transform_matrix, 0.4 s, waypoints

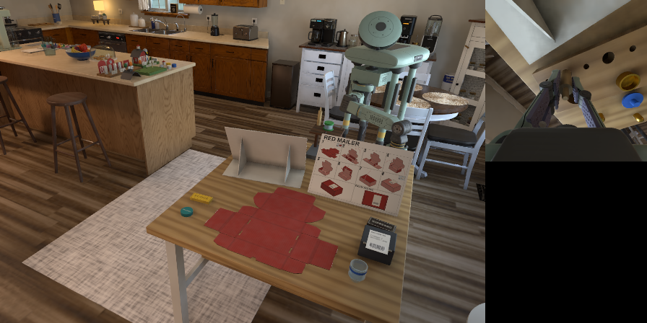R 661 471 86, 0 0 -100, -14 -99 0, 20. Base. Camera 2201 1062 927, -59 -65 -48, -75 66 2
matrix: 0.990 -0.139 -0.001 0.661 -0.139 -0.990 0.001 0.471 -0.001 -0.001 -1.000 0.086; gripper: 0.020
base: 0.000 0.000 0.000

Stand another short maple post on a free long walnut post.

matrix: 0.990 -0.139 0.000 0.658 -0.139 -0.990 0.002 0.460 -0.001 -0.002 -1.000 0.142; gripper: 0.012
